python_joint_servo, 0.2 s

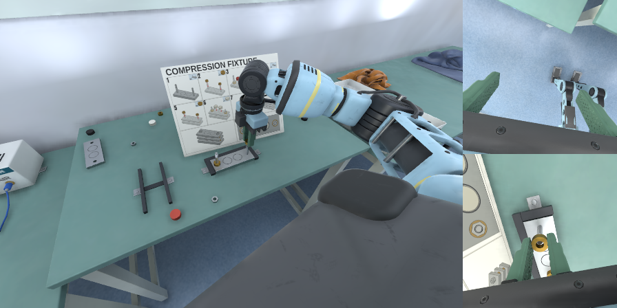R joints 98 56 -65 99 80 -99 -41, 519 -343 81, 1 0 -100, -99 16 -1, 21. L joints 127 85 -83 134 -78 101 -130, 339 371 173, 0 0 -100, 0 -100 0, 110. Torso joints 392. Base. Head -34 46. Camera 186 -45 476, 57 -39 -72, -56 -83 0
right.servo_j([1.706, 0.982, -1.134, 1.734, 1.392, -1.734, -0.713])
right.gripper.move(0.021)
left.servo_j([2.224, 1.490, -1.452, 2.335, -1.362, 1.763, -2.275])
left.gripper.move(0.110)
torso.move(0.392)
base.move(0.000, 0.000, 0.000)
head.move(-0.599, 0.808)

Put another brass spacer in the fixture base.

right.servo_j([1.695, 0.982, -1.137, 1.733, 1.385, -1.723, -0.715])
right.gripper.move(0.000)
